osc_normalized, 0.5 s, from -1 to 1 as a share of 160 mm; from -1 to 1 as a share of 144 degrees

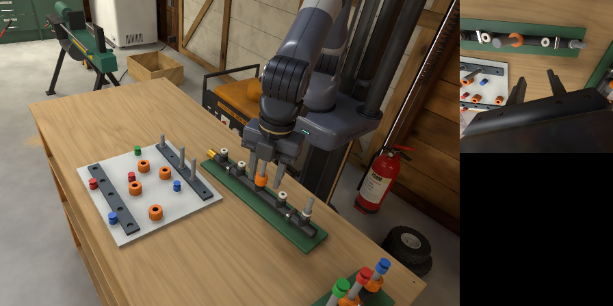R 533 258 142, -1 0 -100, -44 90 0, 46. Base. Camera 928 588 577, -53 -60 -60, -79 60 10

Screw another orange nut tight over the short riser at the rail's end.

[0.381, -0.436, -0.118, 0.004, 0.002, 0.222, 0.17, 0.000, 0.000, 0.000]
